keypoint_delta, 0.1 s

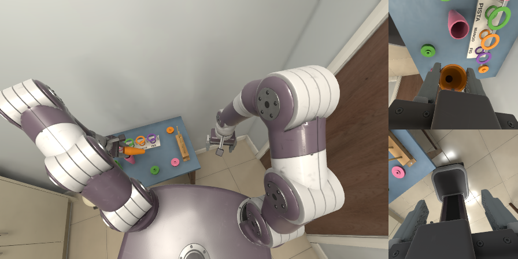R 115 624 320, 0 100 0, 100 0 -9, 94. L -354 706 344, 26 93 25, -13 -22 97, 43. Base. Camera 914, 0 83 56, 100 0 0

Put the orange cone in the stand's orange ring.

R500500500500500500500500500 L511493520484506491469506506 B500500500
